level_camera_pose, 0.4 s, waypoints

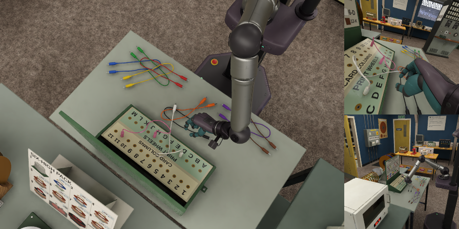R 63 1268 359, -46 88 -13, -60 -20 77, 8, tips 15 31 124, 16 64 126, 6 43 75, -10 40 66, -22 39 60. Base. Camera 2192, -1 95 32, 100 1 0
R516817340454588487440480577008t500500500i500500500m500500500r500500500l500500500 B500500500

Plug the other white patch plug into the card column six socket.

R510819354488597522414478547008i500499499
